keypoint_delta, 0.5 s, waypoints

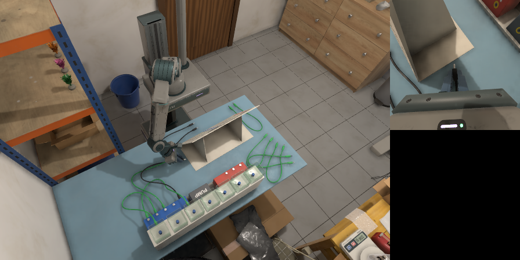R -59 1229 585, 50 86 4, 8 0 -100, 11. Base. Camera 1266, 2 84 53, 100 -2 0

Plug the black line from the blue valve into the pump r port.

R510471449503497421477499449 B500500500
